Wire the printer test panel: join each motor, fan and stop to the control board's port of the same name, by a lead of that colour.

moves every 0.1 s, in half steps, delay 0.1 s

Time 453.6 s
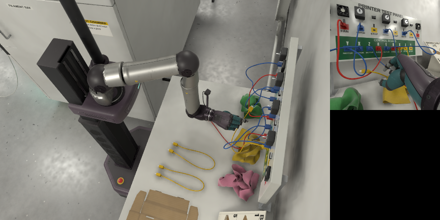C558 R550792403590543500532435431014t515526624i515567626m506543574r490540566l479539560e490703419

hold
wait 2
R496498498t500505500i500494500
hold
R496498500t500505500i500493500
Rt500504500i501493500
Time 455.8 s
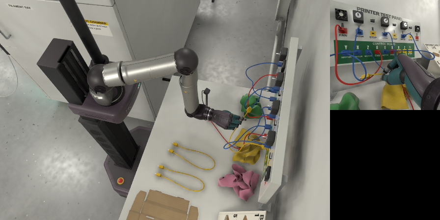C558 R549787401590544500532435431000t515539625i517551626m506544570r490540562l479539556e490698418

Rm500500497r500500497l500500498
Rm500500497r500500497l500500498
Rm500500497r500501497l500501498
R496496498m500500497l500501498
R490488492l500501498
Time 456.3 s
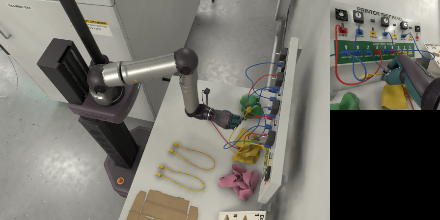C558 R549787401590544500532435431000t515539625i517551626m506544565r491541558l479540553e490698418

R483478487m500501498r499501499
R475472481l500501499
R471470481m500501499r499501499
R463476480r500501499
R457480484r500502499
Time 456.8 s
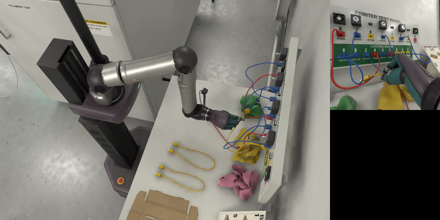C558 R545783398590544500532435431000t515539625i517551626m506545563r490542556l478541551e489693416

R448488490
R442494493
R438500499
R438504501
R446506504
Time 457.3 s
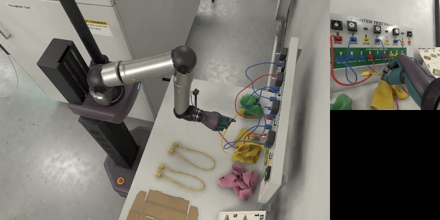C558 R532781397590544500532435431000t515539625i517551626m506545563r490543556l478542551e489693415

R458506502
R476504501
hold
hold
hold
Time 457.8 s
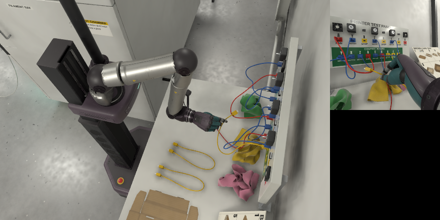C558 R527782397590544500532435431000t515539625i517551626m506545563r490543556l478542551e489695415

hold
R508488500
R518474501
R524458501
R522448501
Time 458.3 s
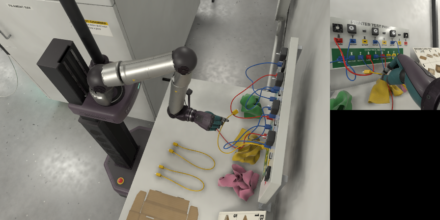C558 R530779397590543500532435431000t515539625i517551626m506545563r490543556l478542551e488691415

R514444501
R504448498
R500462498
R498478498
hold
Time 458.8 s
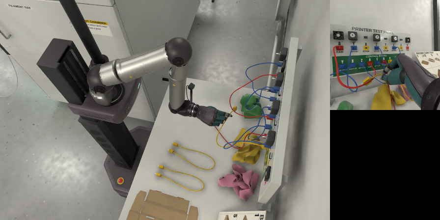C558 R532770398590544500532435431000t515539625i517551626m506545563r490543556l478542551e485681416

hold
hold
hold
R512492509
R527484517e493484518
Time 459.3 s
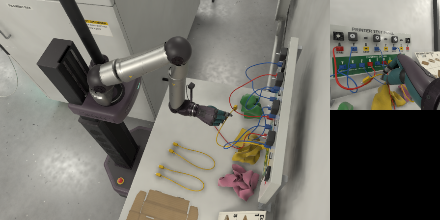C558 R533769398590543500532435431000t515539625i517551626m506545563r490543556l478542551e485680416

R537474526
R535470528
R523466521
R511468515
R504474506
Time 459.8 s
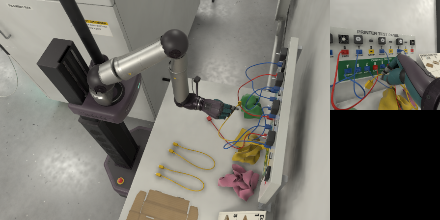C558 R539763403590543500532435431000t515539625i517551626m506545563r490543556l478542551e482674419

hold
hold
hold
hold
hold
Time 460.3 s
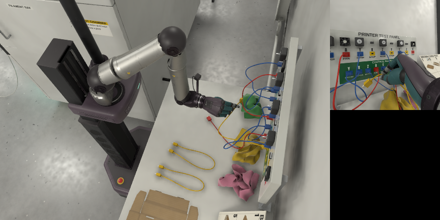C558 R539762403590544500532435431000t515539625i517551626m506545563r490543556l478542551e481672420

hold
hold
hold
hold
hold
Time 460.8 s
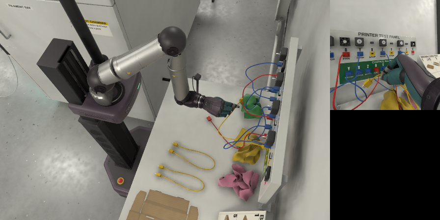C558 R539762403590544500532435431000t515539625i517551626m506545563r490543556l478542551e481672420

hold
hold
hold
hold
hold
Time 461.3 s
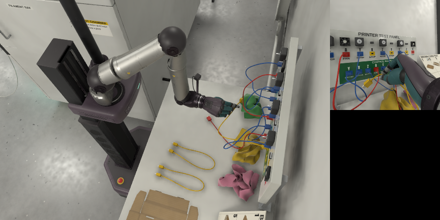C558 R539762403590544500532435431000t515539625i517551626m506545563r490543556l478542551e481672420

hold
R474502503498490506500
R450510508495480512500
R438526503493466522500
R440544497491458528500
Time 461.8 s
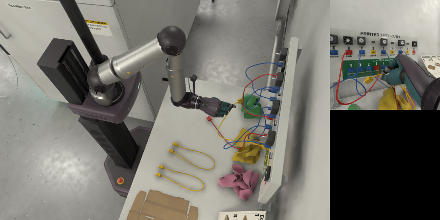C558 R533764405587549508542435437000t515539625i517551626m506545563r490543556l478542551e481671419

R446560488490452536500
R447572484490452540500
R445576480490452542500
R441576477492452544500e511524482
R441574475492452544500e513524489
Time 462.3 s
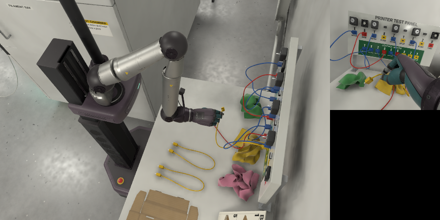C558 R521780402562572531578449463000t515539625i517551626m506545563r490543556l478542551e482675415

R441570471492452544500
R445562470492452544500
R451556466492450544500
R462548464492450542500
R470542461494450540500
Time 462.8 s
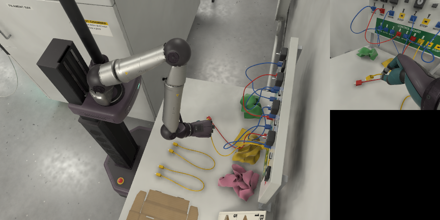C558 R509794397522588542597477498000t515539625i517551626m506545563r490543556l478542551e485680412

R482534463494456534500
R491528470497462528500
R499526478497468522500e512534505
R503526484497472518500
R502520492497482512500
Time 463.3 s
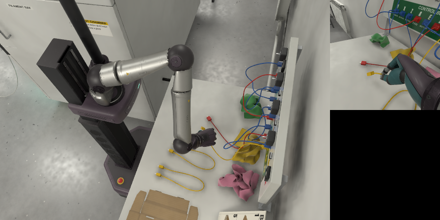C558 R506801390491591541597498526000t515539625i517551626m506545563r490543556l478542551e487687411

hold
hold
hold
hold
hold
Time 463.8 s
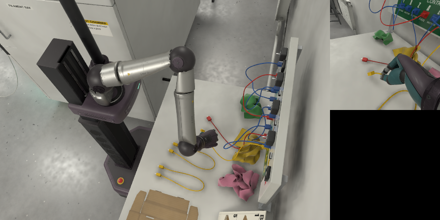C558 R506803390487591540596500529000t515539625i517551626m506545563r490543556l478542551e487688412

hold
R500500502
hold
hold
R498498500
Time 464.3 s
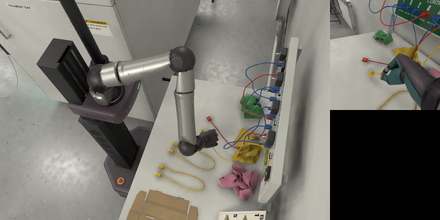C558 R506803390487591540596500529000t515539625i517551626m506545563r490543556l478542551e487689412

hold
hold
hold
R502510500
R508520502500504500500
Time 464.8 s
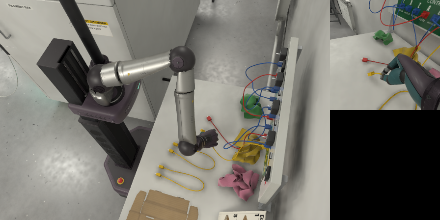C558 R506803390488591540596500529000t515539625i517551626m506545563r490543556l478542551e487689412

R514530503500508500500
R520532501500514500500
R520534499500516500500
R522532497500518498500
R520530497500516498500
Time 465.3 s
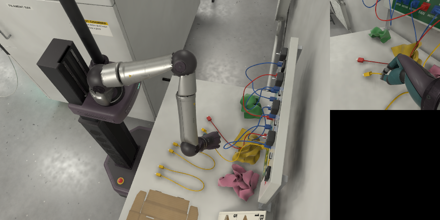C558 R511810390491591541598500520000t515539625i517551626m506545563r490543556l478542551e489693411

R516524497500514498500
R510516498500508500500
hold
hold
hold
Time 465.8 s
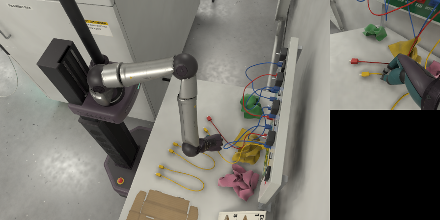C558 R513814390494591542599500515000t515539625i517551626m506545563r490543556l478542551e489696410

hold
hold
Rt502518493i503484493m500500501r500500501
Rt501506497i501496498m500499505r500499502l500499501
Rt500492499i498513501m500499509r500499505l501498506
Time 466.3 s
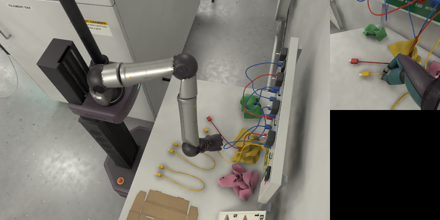C558 R513814390494591542599500515000t515540625i517552626m506544564r490543557l478541551e489696410

Rt500487500i498515500m500501507r500498505l501498505
Rt500485500i498517500m500500503l500499503
Rt500492500i500507499m500500502r500500502l500500502
Ri500502500r500500502
Rm500500502r500500502
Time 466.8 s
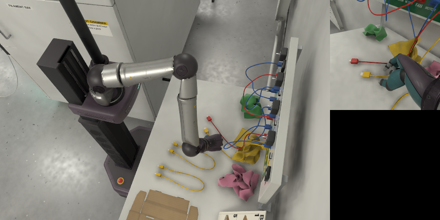C558 R513814390494591542599500515015t515526624i515568625m506544572r490541563l478539557e489696410

Rr500500502l500500502
Rr500500502
R496492500m500499501
R496478504r500499501
R498466506506492502500m500500501r500499501
R502460508516476507500
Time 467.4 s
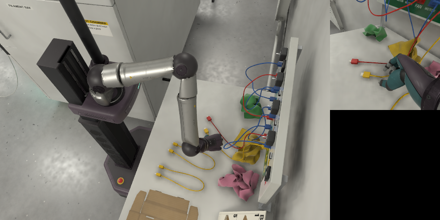C558 R513812391494591542599500515015t515526624i515568626m506543574r490541565l478539559e489693411

R506462506528460511500e501518472
R508470504535450514500
R508484504537446516500
R508498504535450516500
R506504504530460511500
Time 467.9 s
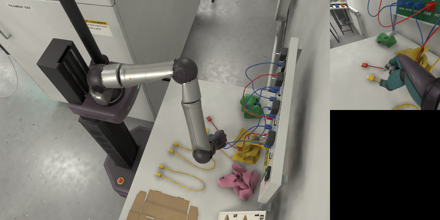C558 R514805393471579554589502545015t515526624i515568626m506544575r490540566l478539559e489701403

R502506504520476507500
R500502502510488502500
R498500502
hold
hold
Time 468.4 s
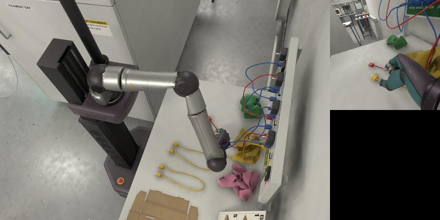C558 R514806393459571557581500558015t515526624i515568626m506544575r490540566l478539559e489708399

R479508519500516500500t500497500i500503500
R462518536500530502500
R454524544500536502500t500498500
R460526536500530500500
R475528521500518500500
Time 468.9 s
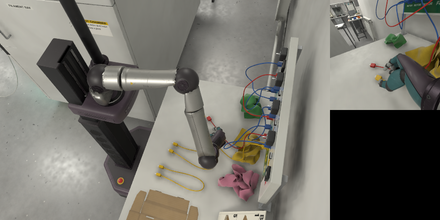C558 R509810400469571564590500543019t515523624i515570626m506544575r490540566l478539559e489704402

R488530509
R496526502
R498520500
R498512500
hold
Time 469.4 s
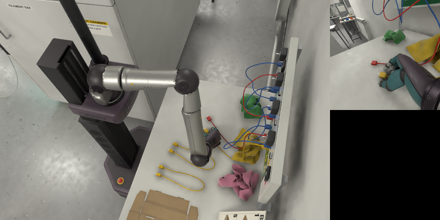C558 R507815401471570565592501540019t515523624i515571626m506544575r490540566l478539559e489707401

hold
hold
Rt500505500i500494500
hold
Rt500505500i500494500
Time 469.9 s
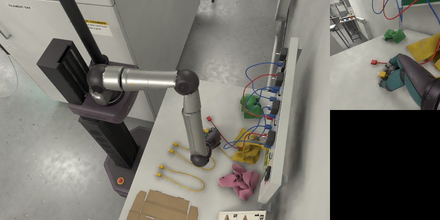C558 R507815401471570565592501540015t516525624i516568626m506544575r490540566l478539559e489708401

Rt499504500i500494500
Rt499504500i500494500
Rt499504500i500493500
R498492500t499505500i500493500
R498478500t500505498i501493497m500500499
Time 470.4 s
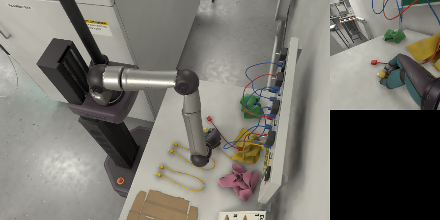C558 R507815401471570565592501540007t515530625i515560627m506544575r490540566l478539559e489707401

R498454500t502514495i503485494m500500497r500500497l501500498
R498428500
R498428500t501512497i501490497m500500497r500500497l501501497
R498452500500500500500t501511497m500500497r500500497
Rt501512497i501489496m500500497r500500497l501500498
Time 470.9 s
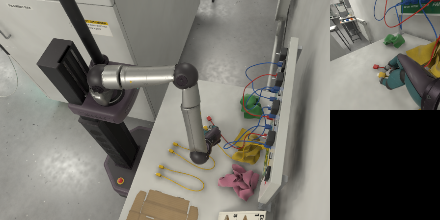C558 R507804401472571565592500540005t515531624i516559626m506544571r490540563l479540556e488697404

R498494500t502510497i502489496m500500497r500500497l500500498
Rm500500497r500500497l500500498
Rm500500497l500500498
Rt501511497m500500497r500501497l500501498
R496488500498506502500
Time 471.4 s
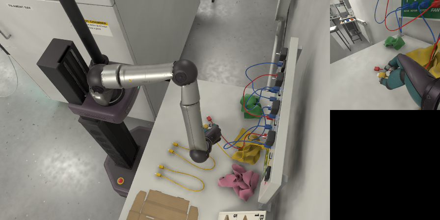C558 R508803401472571565592501540006t516531624i516559625m507544566r490540559l479540553e488697404

R494470502496514504500i501490497m500500497l500501498e497470522
R492446506492528508500r499501499
R491428512485542511500
R493412516483554511500t501512497i502489496m500501499r500502499
R497400518482560509500t501514496i502486495
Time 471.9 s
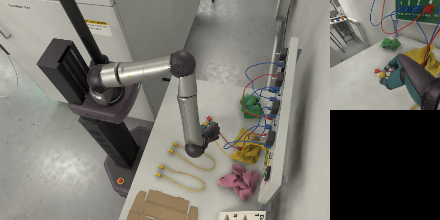C558 R507793402480573565597507522006t515531624i516559626m507544563r490542556l478541551e485682412

R503390518482564507500t502517495i503484494
R511382519482564503500t502519494i503482493e408358598
R519378517482564501500t503521493i504480492e385364599
R525376515484564497500t503523491i504478490e368372592
R533378514484566493500t503523492
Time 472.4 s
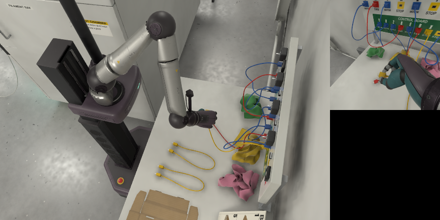C558 R511767406510582556594510468005t515532624i519559626m507545563r490543556l478541551e465652432

R540382510486566491500t503522492i501477490
R546390508489566487500t505522492
R552398504489566485500e386452553
R558412503491566486500e419484572
R564424501493566486500e452516598
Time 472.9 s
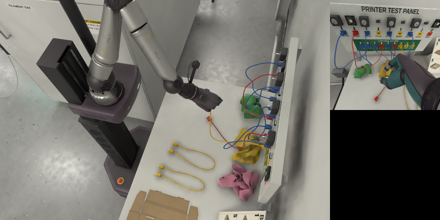C558 R521745407538584538571499430005t516532624i516559625m507545563r490543556l478541551e437636444

R572438497495564484500
R580450494497564482500
R586466492497564480500
R591482488499564478500
R593500484501564478500
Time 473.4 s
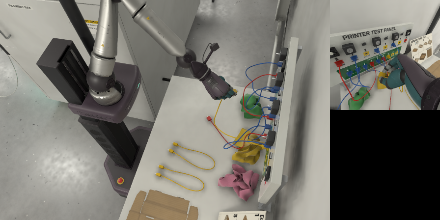C558 R541734404562578508524491403005t516532624i516559625m507545563r490543556l478541551e439650468

R595518480505564478500
R589530478507560480500t502520493i504480492e586618538
R579534479509552482500t502523491i504478490e581604516
R567532481509544486500e570582497
R555526482507536488500t503522492i501477490
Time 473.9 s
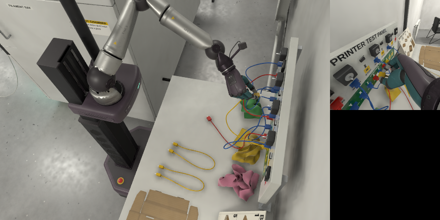C558 R560739399570569483481496402004t515532624i521559626m507545563r490543556l478541551e456674477

R541518486504526492500
hold
R506502496
Rt503516495i503484494l500501500
R498498498t502509498i502490497
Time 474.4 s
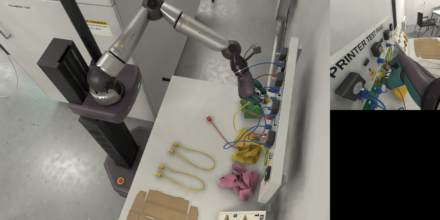C558 R566742397570567476469498405005t517532624i516559626m507545563r490543556l478541551e462680475

Rt501510497
hold
hold
hold
hold
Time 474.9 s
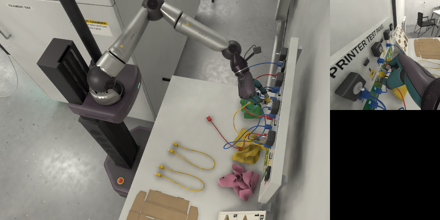C558 R566742397570567476470498405006t517531624i516559626m507545563r490543556l478542551e462680475

R496498498
R494498498
hold
hold
hold
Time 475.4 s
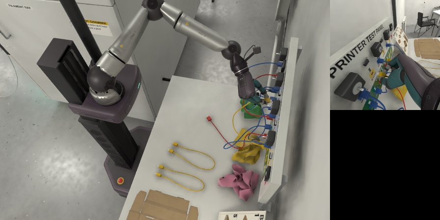C558 R565742397570567476470498405006t517531624i516559626m507545563r490543556l478542551e462680475

R498498498
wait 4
R498498498t499510497
R510498496498496506500
R520498493495494512500t500508498i501491497
R524498493495496512500
